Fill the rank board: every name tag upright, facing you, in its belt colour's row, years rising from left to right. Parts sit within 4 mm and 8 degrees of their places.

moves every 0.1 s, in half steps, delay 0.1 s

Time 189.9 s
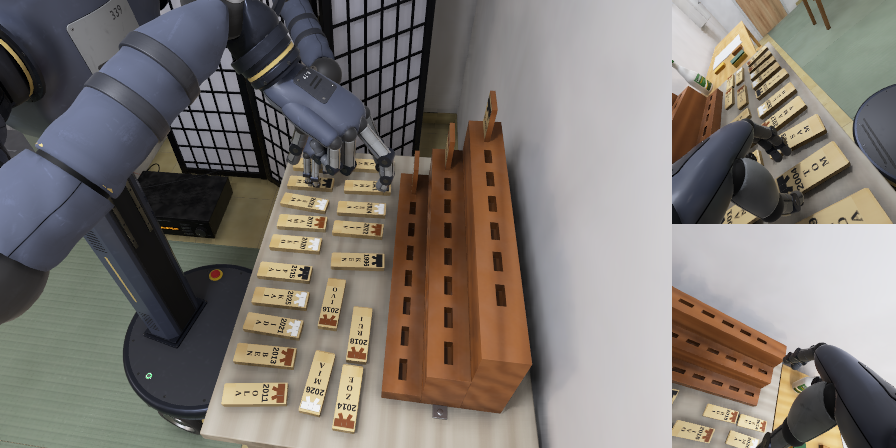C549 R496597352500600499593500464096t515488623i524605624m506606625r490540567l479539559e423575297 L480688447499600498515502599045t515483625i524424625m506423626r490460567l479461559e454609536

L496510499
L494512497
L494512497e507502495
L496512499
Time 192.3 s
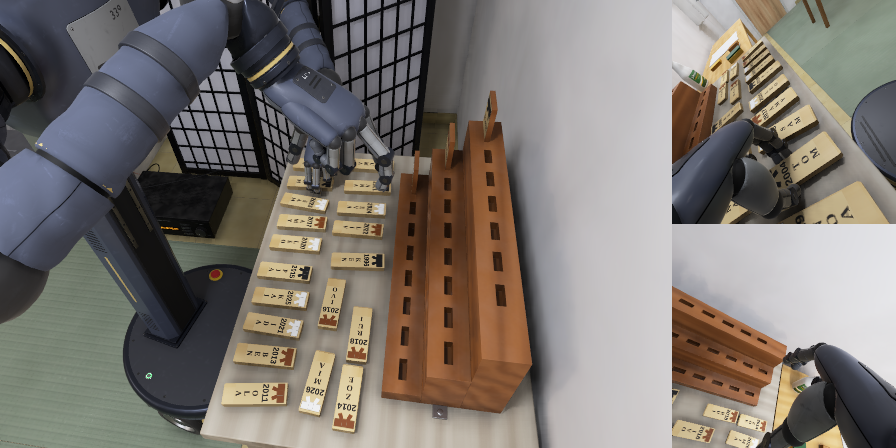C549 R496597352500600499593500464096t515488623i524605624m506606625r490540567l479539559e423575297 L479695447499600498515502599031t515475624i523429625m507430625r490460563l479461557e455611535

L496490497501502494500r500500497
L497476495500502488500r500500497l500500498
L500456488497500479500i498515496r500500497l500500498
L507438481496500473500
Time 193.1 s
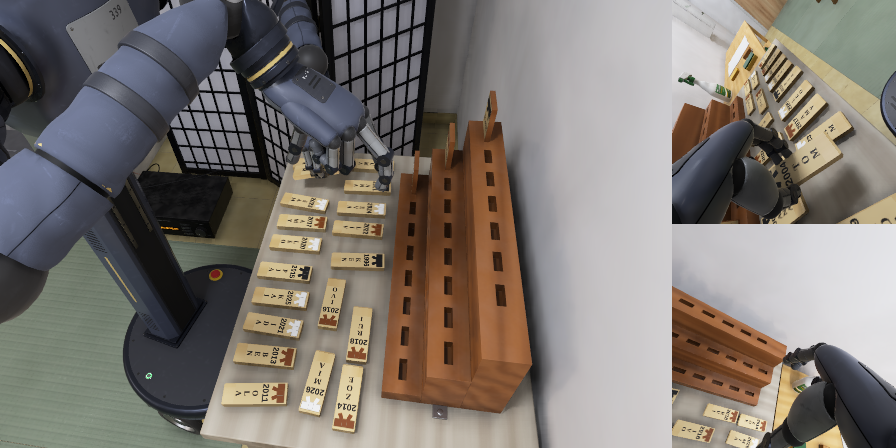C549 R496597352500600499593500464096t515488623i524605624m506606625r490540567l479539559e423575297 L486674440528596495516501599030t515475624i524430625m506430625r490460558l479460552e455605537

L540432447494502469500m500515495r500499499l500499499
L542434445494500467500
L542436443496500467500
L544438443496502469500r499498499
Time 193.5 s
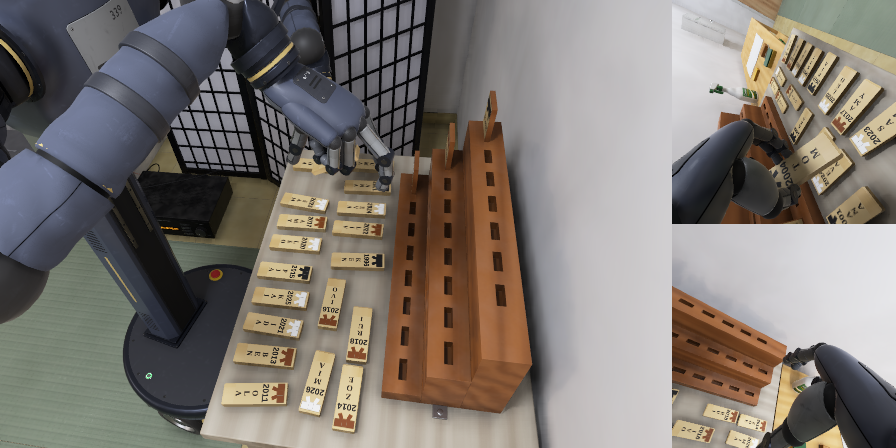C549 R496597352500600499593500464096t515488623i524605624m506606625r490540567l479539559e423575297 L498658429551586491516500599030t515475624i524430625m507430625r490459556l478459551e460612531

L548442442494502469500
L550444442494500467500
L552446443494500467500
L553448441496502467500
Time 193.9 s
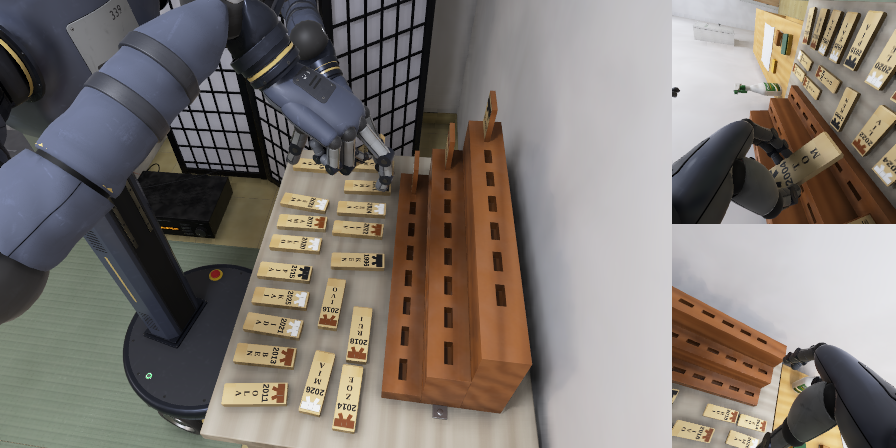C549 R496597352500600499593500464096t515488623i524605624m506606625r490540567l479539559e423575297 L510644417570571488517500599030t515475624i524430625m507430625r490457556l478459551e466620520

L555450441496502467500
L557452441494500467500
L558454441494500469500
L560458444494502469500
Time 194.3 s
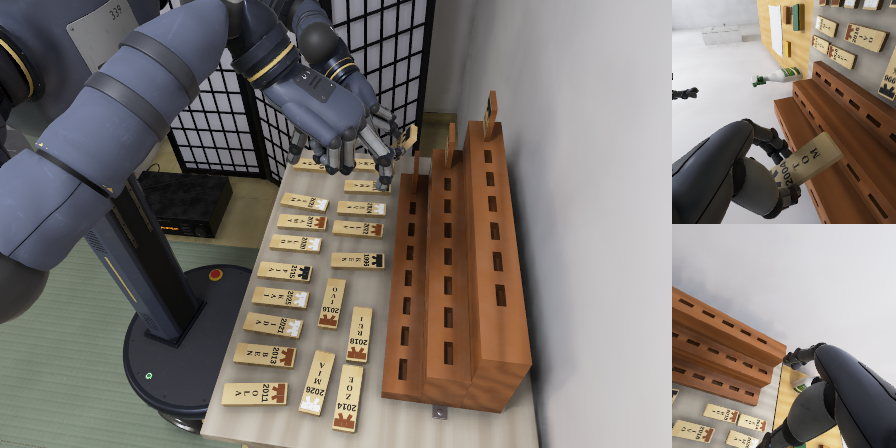C549 R496597352500600499593500464096t515488623i524605624m506606625r490540567l479539559e423575297 L525632404585551486517499599030t515475624i524430625m507430625r490457556l478459551e473624506

L564460444494502467500
L568464445494500467500
L572468445494500467500
L574472450494502467500
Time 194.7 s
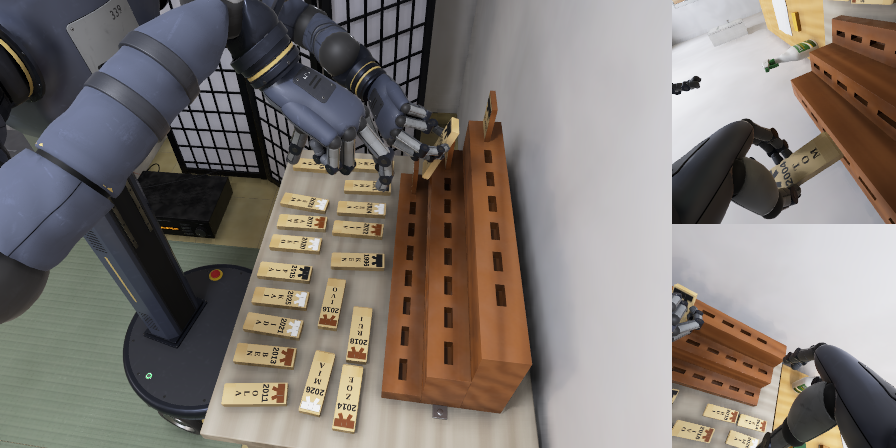C549 R496597352500600499593500464096t515488623i524605624m506606625r490540567l479539559e423575298 L541622392594529484517498599030t515475624i524430625m507430625r490457556l478459551e478626493

L570482459494502467500
L563492468496502469500
L545500482497502475500
L525504491496500483500
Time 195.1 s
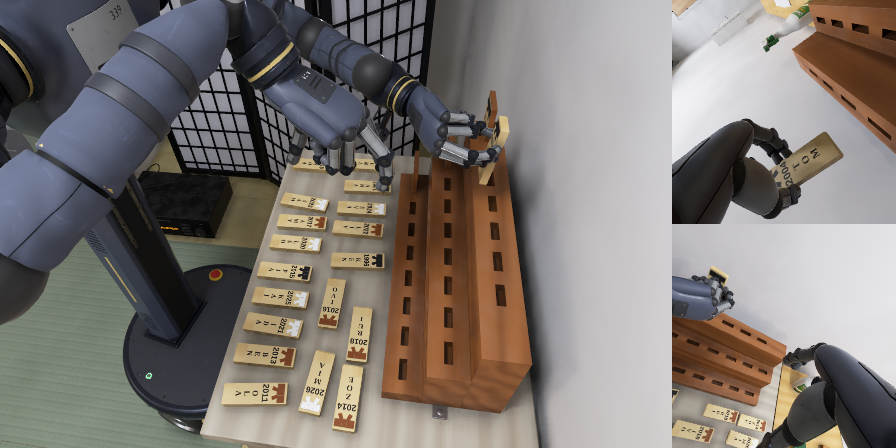C549 R496597352500600499593500464096t515488623i524605624m506606625r490540567l479539559e423575297 L557617384598506483517497598030t515475624i524430625m507430625r490457556l478459551e479628484

L508506497
hold
L496500499
hold
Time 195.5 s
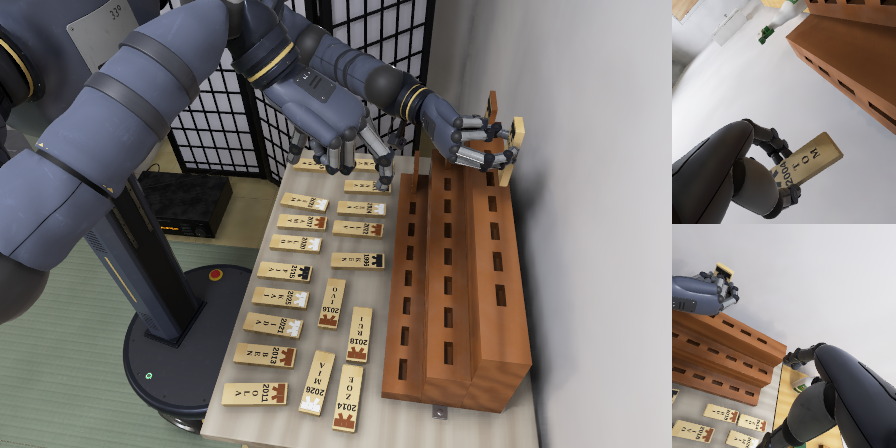C549 R496597352500600499593500464096t515488623i524605624m506606625r490540567l479539559e423575297 L559618383599501483517497598030t515475624i524430625m507430625r490457556l478459551e478629483

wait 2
L494502497
L492502497
hold
L494500497
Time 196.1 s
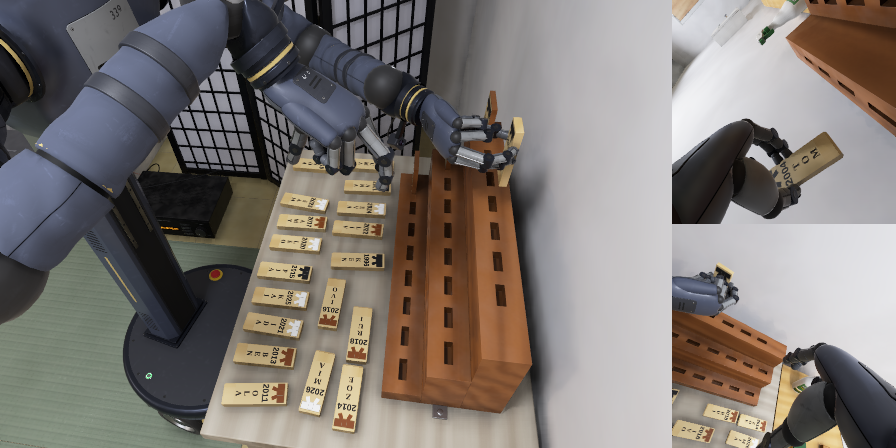C549 R496597352500600499593500464096t515488623i524605624m506606625r490540567l479539559e423575297 L559618383599501483517497598030t515475624i524430625m507430625r490457556l478459551e478630483

hold
hold
L494526499
L494552501500500498500
L495562505
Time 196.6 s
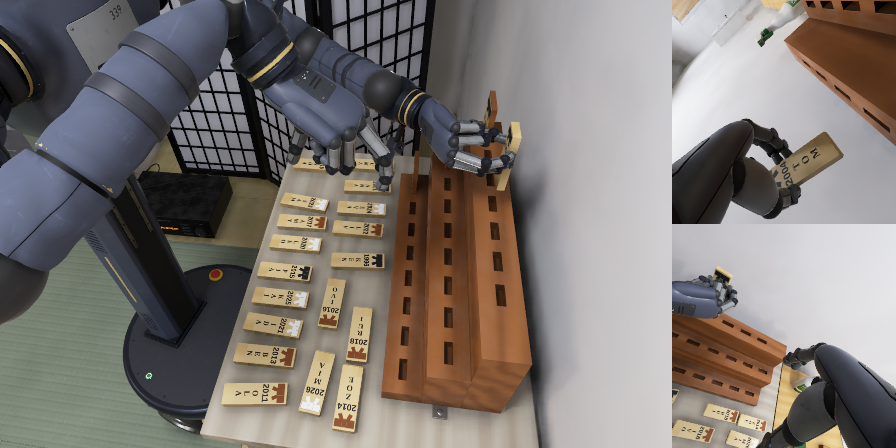C549 R496597352500600499593500464096t515488623i524605624m506606625r490540567l479539559e423575297 L559625383599500483517497598030t515475624i524430625m507430625r490457556l478459551e476633483

L497556506
L496534501
hold
hold
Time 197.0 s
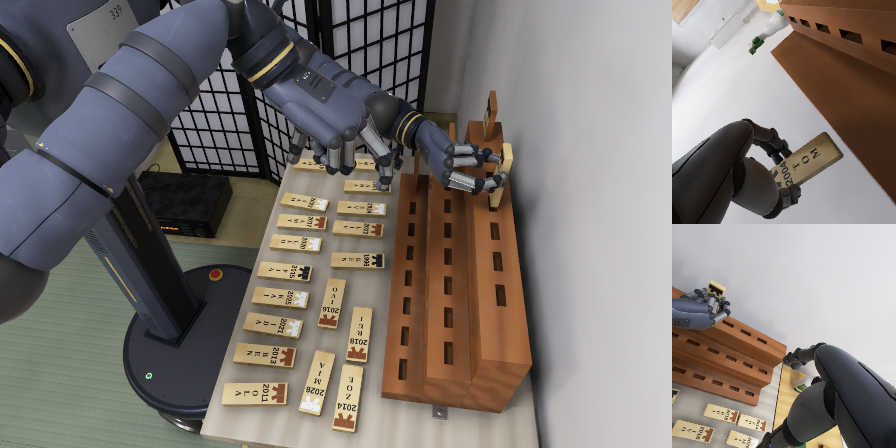C549 R496597352500600499593500464096t515488623i524605624m506606625r490540567l479539559e423575297 L559631384599500483517497598030t515475624i524430625m507430625r490457556l478459551e472637482

L496502499
L496504499500498500500
L496508499
L496510499
L496510499
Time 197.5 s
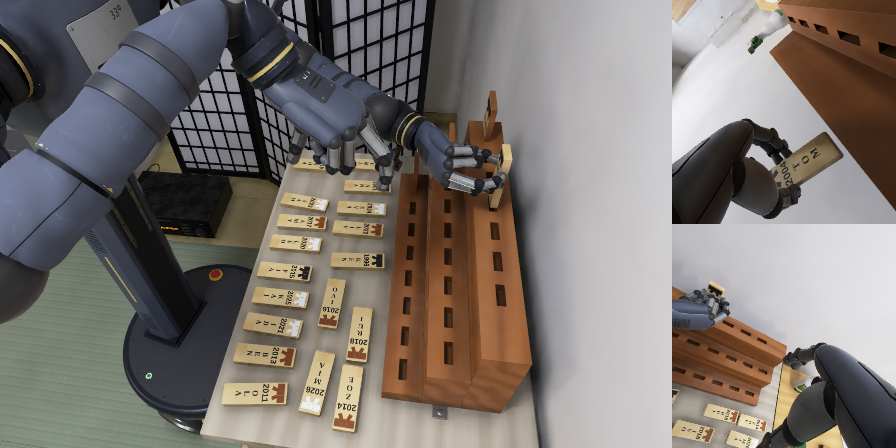C549 R496597352500600499593500464096t515488623i524605624m506606625r490540567l479539559e423575297 L559632384599500484516497599030t515475624i524430625m507430625r490457556l478459551e471638481

L496512497
L496512497
L496512497
L496512499
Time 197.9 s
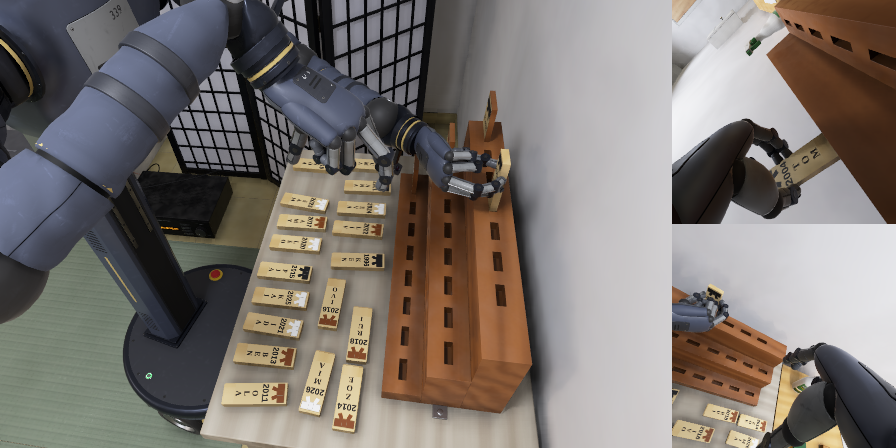C549 R496597352500600499593500464096t515488623i524605624m506606625r490540567l479539559e423575297 L559635384599500484516497599030t515475624i524430625m507430625r490457556l478459551e469639481

L496512499
L496512499
L496512497
L496510497
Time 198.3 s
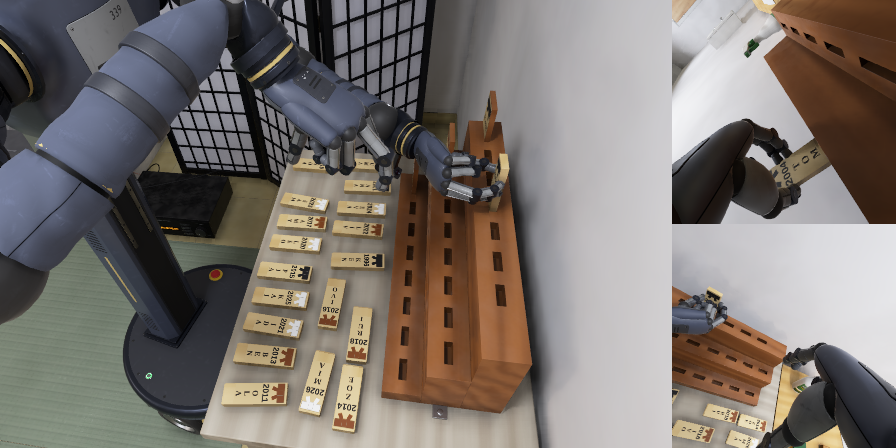C549 R496597352500600499593500464096t515488623i524605624m506606625r490540567l479539559e423575297 L559637384599500484516497599030t515475624i524430625m507430625r490457556l478459551e468640480

hold
hold
Lt502482495i499509498m499509497
L496500499t500497500i500502500m500502500
Lt500501500i500499500m500499500
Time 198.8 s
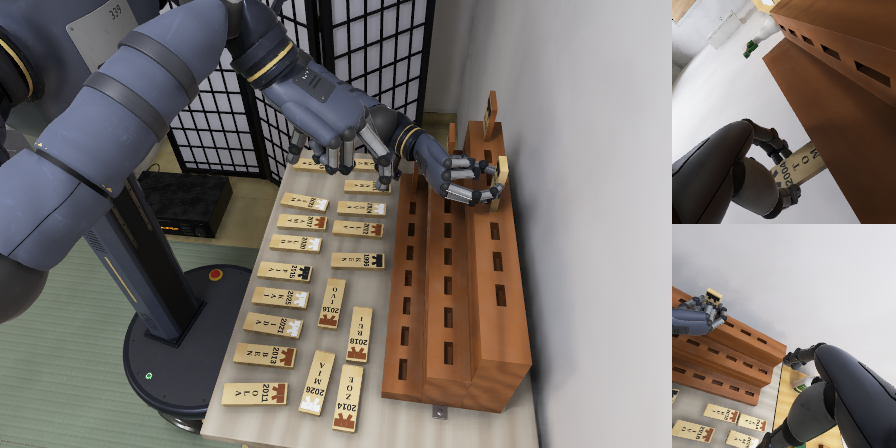C549 R496597352500600499593500464096t515488623i524605624m506606625r490540567l479539559e423575297 L559638384599500484516497599032t515476624i524429625m506430625r490457556l478459551e468640480

Lt500502500i500497500m500497500
Lt500503500i500496500m500496500
L492500499500500502500t500506500i500495500m500495500r500501501l500501501
L484498500501500506500m500497500r500501502
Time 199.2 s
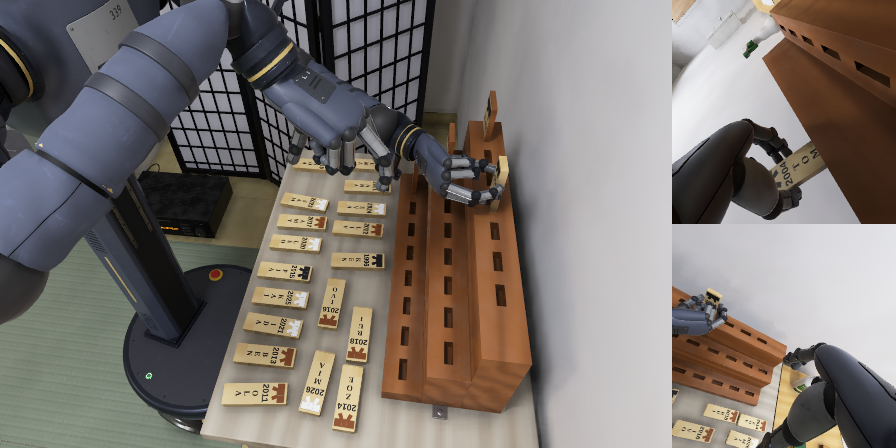C549 R496597352500600499593500464096t515488623i524605624m506606625r490540567l479539559e423575297 L559638385599501484516497599038t515479624i524426625m507426625r490457556l478459551e468640480

L475498503502500512500t500503500i500499500r500502506l500501504
L464500515503498523500r500501504
L452504530504498533500l501501506
L444512543505500537500r500502503
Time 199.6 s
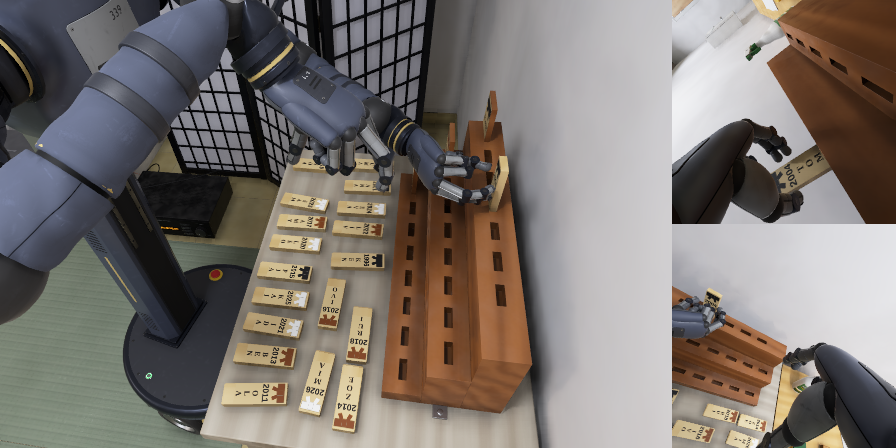C549 R496597351500600499593500464096t515488623i524605624m506606625r490540567l479539559e423575297 L552638387598514485516498599044t515483624i524424625m507424625r490459561l478460554e471636488

L443520551505500537500r500502504l501501504
L444526553505498537500
L448530555505498539500r500500502
L452534556505498539500r500499501
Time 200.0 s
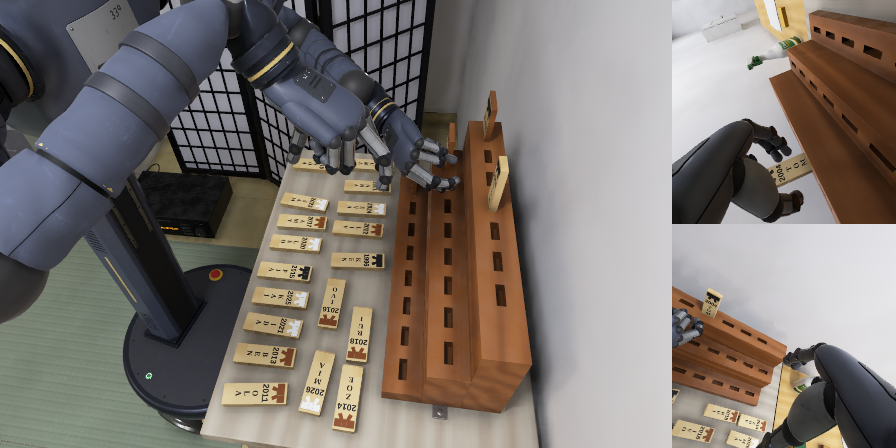C549 R496597352500600499593500464096t515488623i524605624m506606625r490540567l479539559e423575297 L540644399590542486515500599044t515483624i524424625m507424625r490461564l479461559e471629502

L456534559505498539500r500499501
L458536559505500539500r500499501
L460538559505500537500
L462540557505498537500
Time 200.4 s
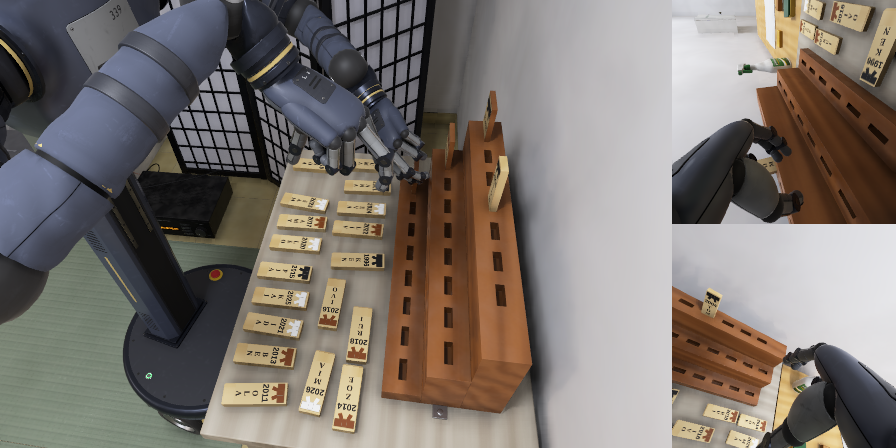C549 R496597352500600499593500464096t515488623i524605624m506606625r490540567l479539559e423575297 L530652412574566489514501599044t515483624i524424625m507424625r490460566l479461559e470621515

L464542558505498539500
L466544556507498539500
L468548556507498537500
L470550554505500537500
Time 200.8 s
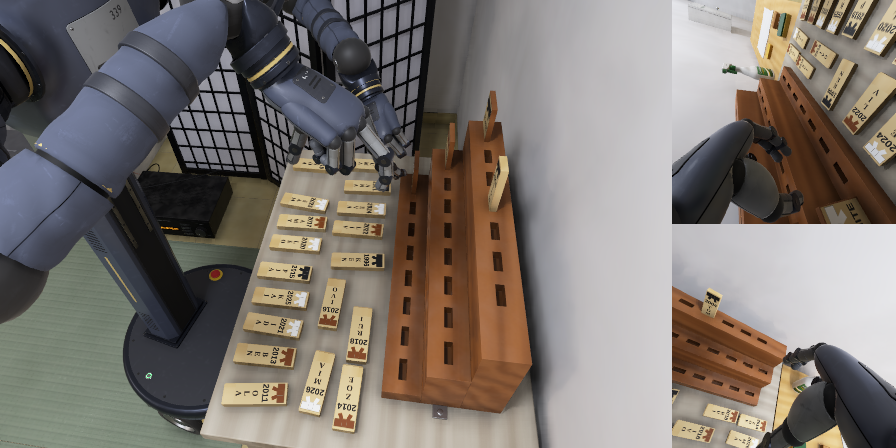C549 R496597352500600499593500464096t515488623i524605624m506606625r490540567l479539559e423575297 L522663425552585492512501599044t515483624i524424625m507424625r490460566l479461559e467613524

L471554552505500539500
L473556549505498539500
L476560543505498539500
L481560534505498537500
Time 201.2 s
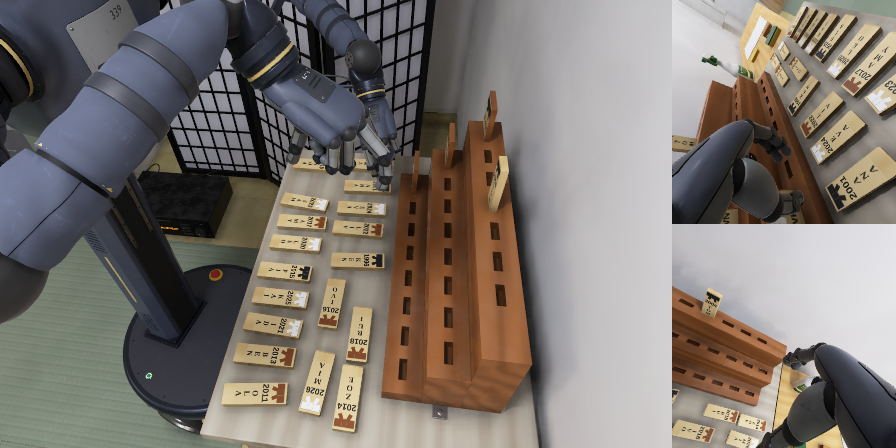C549 R496597352500600499593500464096t515488623i524605624m506606625r490540567l479539559e423575297 L516675437525597495511502599044t515483624i524424625m507424625r490460566l479461559e466610527

L487556522505500535500
L492542511504500529500
L495526503504498519500
L496512499503500508500
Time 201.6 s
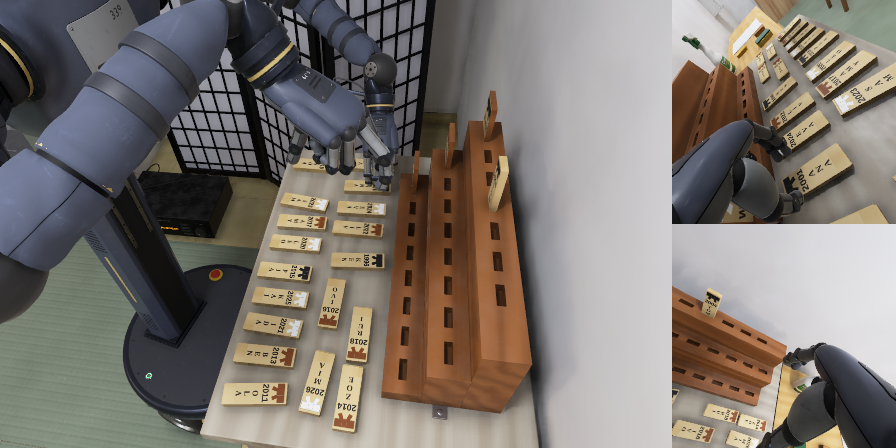C549 R496597352500600499593500464096t515488623i524605624m506606625r490540567l479539559e423575297 L513686442501600498510502599044t515483624i524424625m507424625r490460566l479461559e467615523

hold
hold
hold
hold
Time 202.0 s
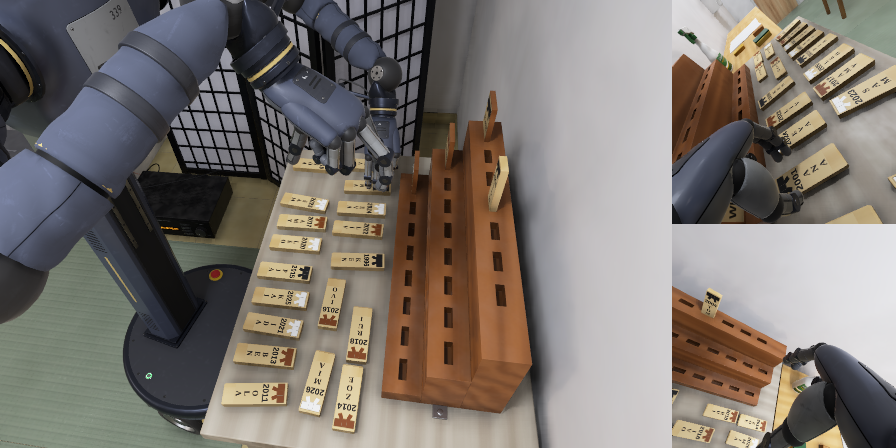C549 R496597352500600499593500464096t515488623i524605624m506606625r490540567l479539559e423575297 L513687442499600499510502599044t515483624i524424625m507424625r490460566l479461559e468615522

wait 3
L498498500
hold
hold
L496502497
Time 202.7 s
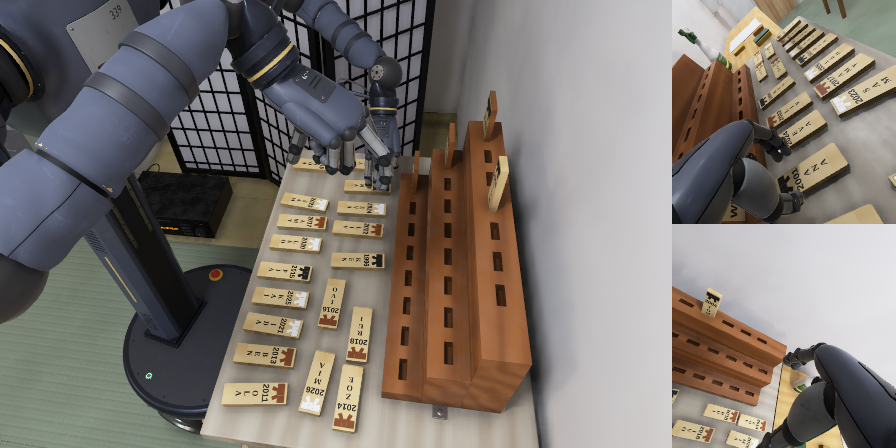C549 R496597352500600499593500464096t515488623i524605624m506606625r490540567l479539559e423575297 L513687442499600499510501599044t515483624i524424625m507424625r490460566l479461559e468615522

L496510497
L494526497
L494534499500500500500
L496532499
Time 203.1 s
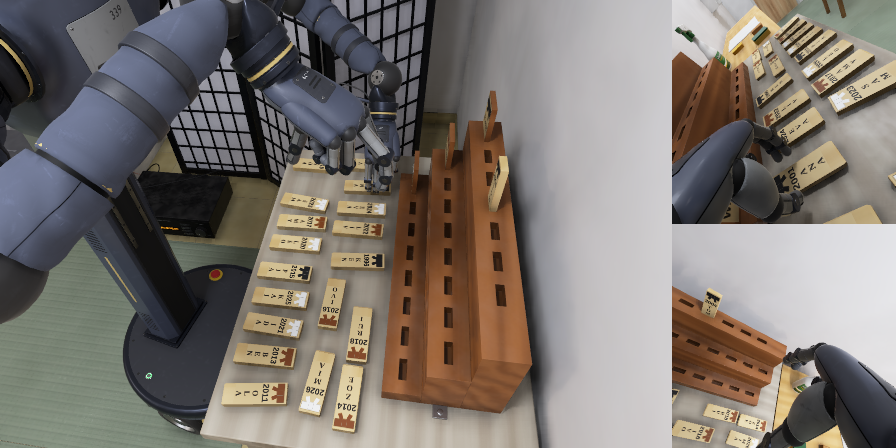C549 R496597352500600499593500464096t515488623i524605624m506606625r490540567l479539559e423575297 L513691442499600499510501599044t515483624i524424625m507424625r490460566l479461559e467617521

L498522498t500491500i500508500m500509500
L496516499t500496500i500502500m500502500
L496508499t501487498i499506499m499506498r500500498l500500499
Lt500501500i500505500m500501500r500500501l500500501
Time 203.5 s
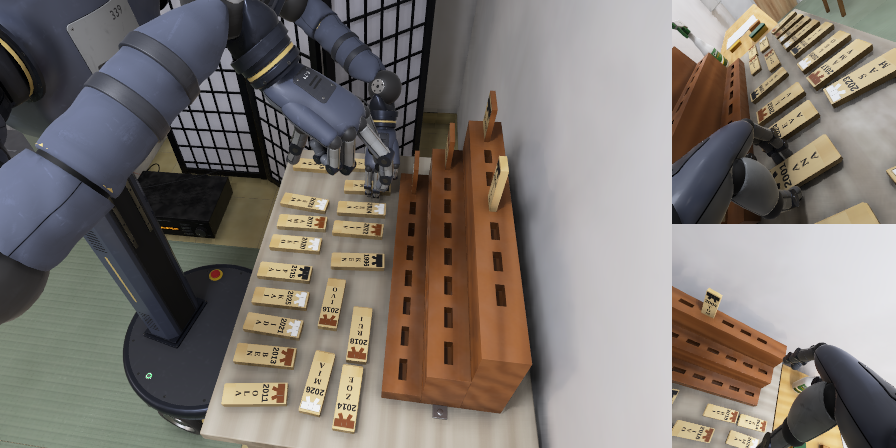C549 R496597352500600499593500464096t515488623i524605624m506606625r490540567l479539559e423575297 L513695442499600498510502599035t515477624i524428625m506428625r490460566l479461559e467619520

L496502497t500501500i500502500m500500501r500500501
Lt501490498i500505499m500505499r500499500l501500500
Lt502476493i499509497m499510496r500500497l501500497
L496496499499500496500t503468489i498513496m499514494
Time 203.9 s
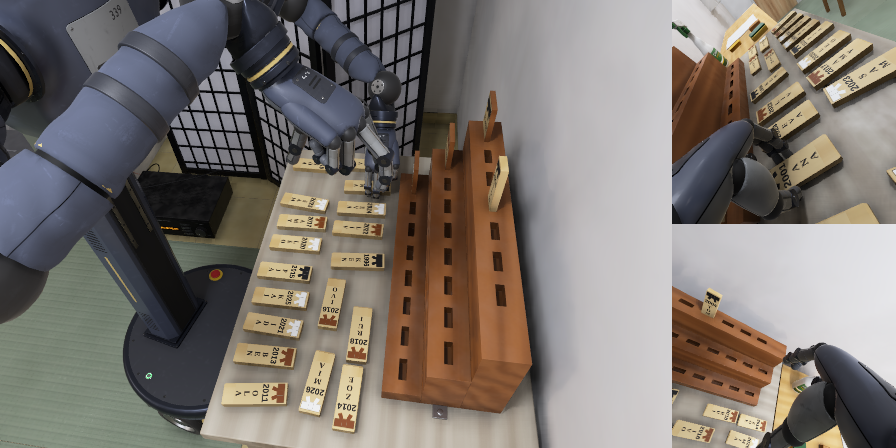C549 R496597352500600499593500464096t515488623i524605624m506606625r490540567l479539559e423575297 L513695442499600499510502599032t515476624i524430625m506430625r490459565l479461559e467619520

L496488499499500492500t503470490r500500497
L499470496498500482500i498515496m500514495r500500497l501500497
L502452488496500471500
L507438479495500465500r500500497
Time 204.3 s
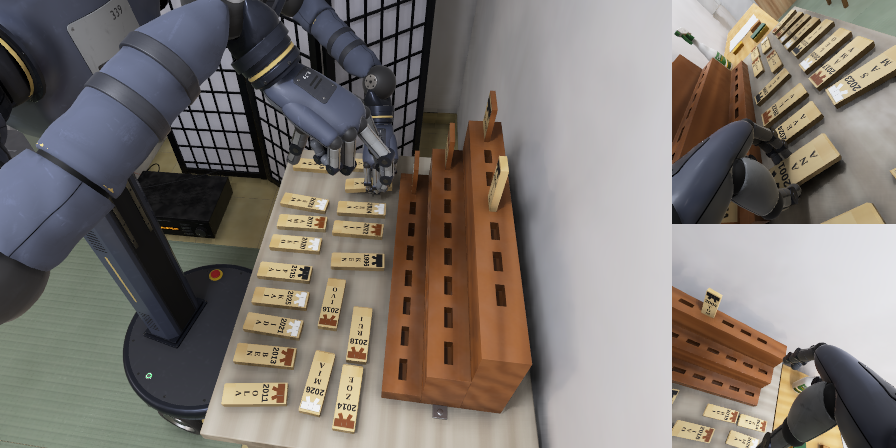C549 R496597352500600499593500464096t515488623i524605624m506606625r490540567l479539559e423575297 L514689441513599497511502599031t515475624i523430625m506430625r490460561l479461555e465615524

L512428471495502463500r500500497l500500498
L519426466495502463500
L523428463495500463500
L526432461495500463500r500499498l500499498
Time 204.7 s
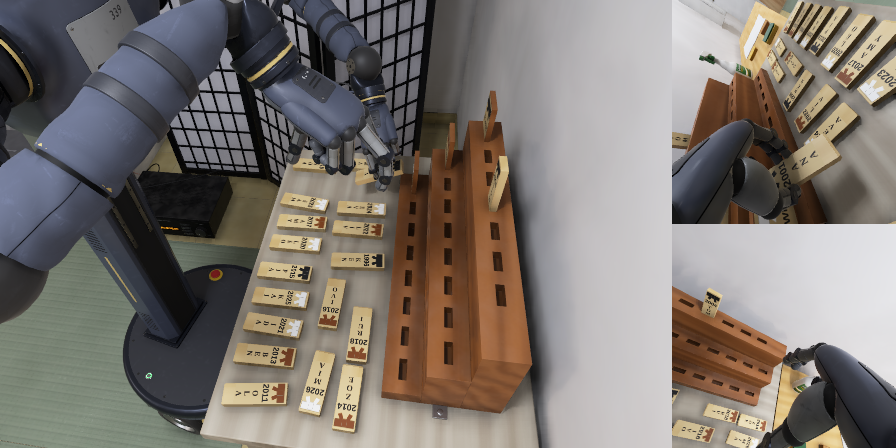C549 R496597352500600499593500464096t515488623i524605624m506606625r490540567l479539559e423575297 L521670433543590493512502599031t515475624i523430625m506430625r490460559l479461553e465611527

L526434459495502461500
L526436457495502461500
L528440455495500463500r499499499l500499499
L532442456495500463500
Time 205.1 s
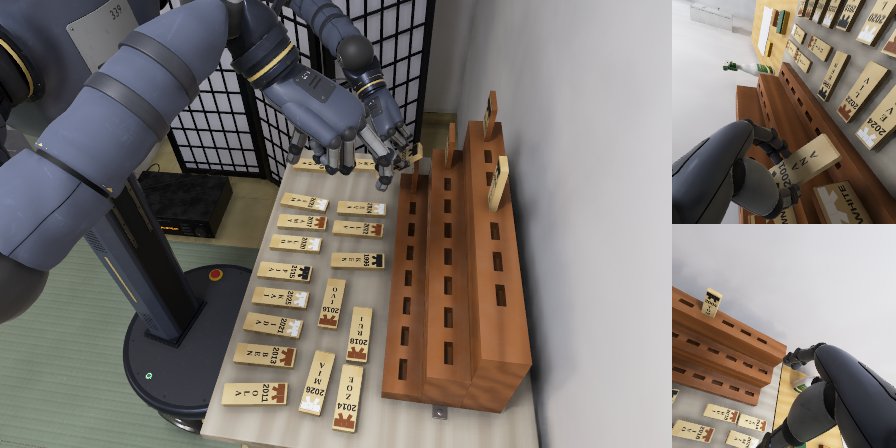C549 R496597352500600499593500464096t515488623i524605624m506606625r490540567l479539559e423575297 L529657425564576490513502599031t515475624i523430625m506430625r490459557l479460551e466614524

L535444454495502461500
L537446453495502461500t502470490r500498499l500499500
L537448453495502463500
L541450453495500463500
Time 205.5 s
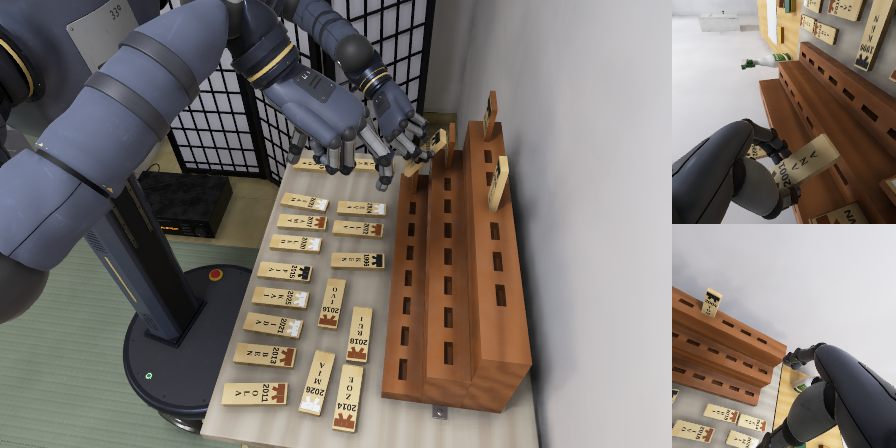C549 R496597352500600499593500464096t515488623i524605624m506606625r490540567l479539559e423575297 L539644416583554487515502599030t515475624i523430625m506430625r490457556l478458551e469621516

L543452451495500461500
L547458452495502461500
L553464451495502461500
L555474455495502461500
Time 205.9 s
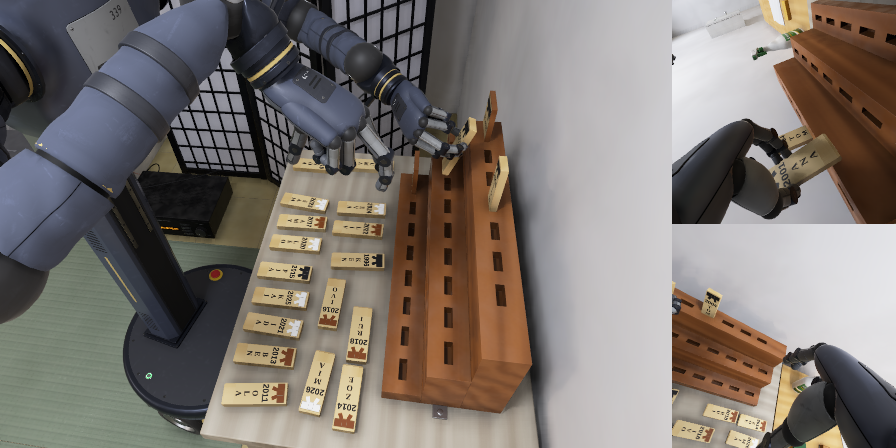C549 R496597352500600499593500464096t515488623i524605624m506606625r490540567l479539559e423575297 L551633405595527485515501599030t515475624i523430625m506430625r490457556l478458551e471627505

L552490463495502463500
L542504473494500467500
L524514485495500475500
L511514493498500486500
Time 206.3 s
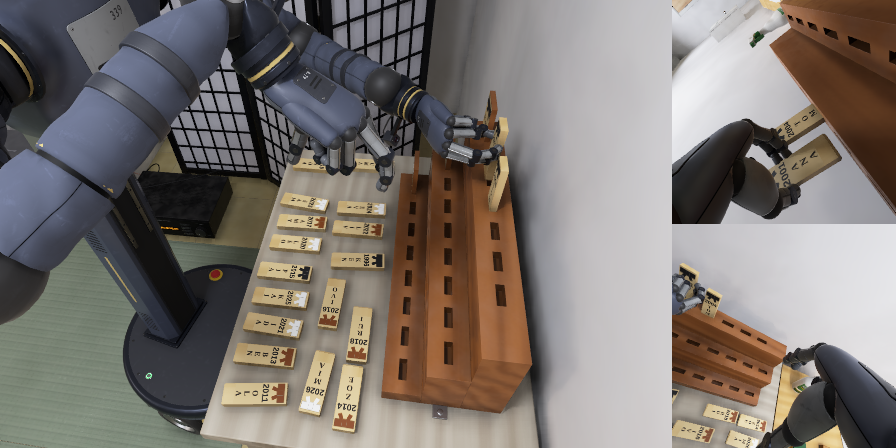C549 R497597352500600499593500464096t515488623i524605624m506606625r490540567l479539559e423575297 L562632399599503484516500599030t515475624i523430625m506430625r490457556l478458551e470635494

hold
L496500499500500498500
hold
hold
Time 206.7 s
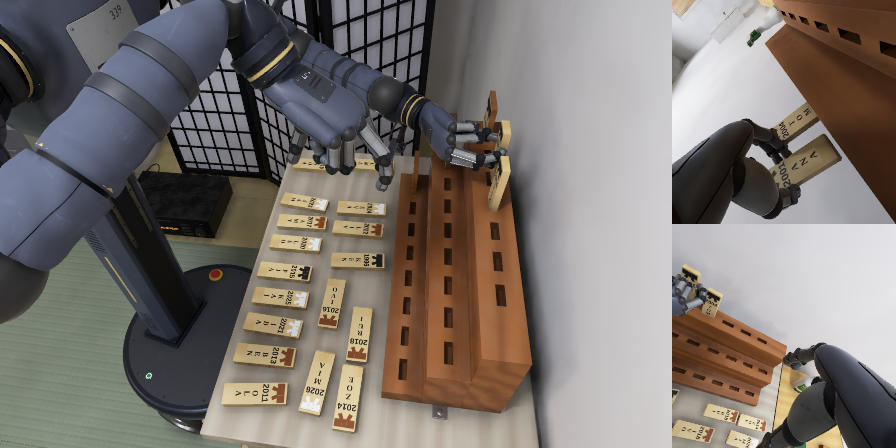C549 R496597352500600499593500464096t515488623i524605624m506606625r490540567l479539559e423575297 L562632399599501484516500599030t515475624i523430625m506430625r490457556l478458551e469636493

L494502499
L492502501502500502500
L490504501
L492506501
L496512499
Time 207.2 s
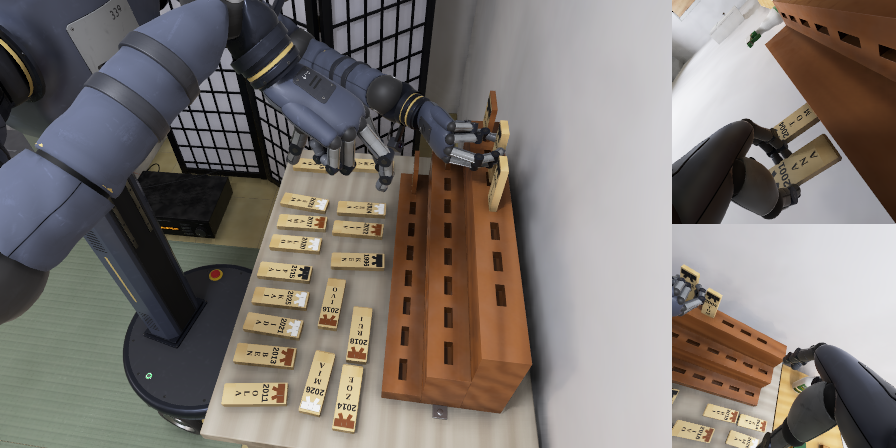C549 R496597352500600499593500464096t515488623i524605624m506606625r490540567l479539559e423575297 L561633400599502484516499599030t515475624i523430625m506430625r490457556l478458551e468636494

L496512497
L496512497
L496512499
L496512499
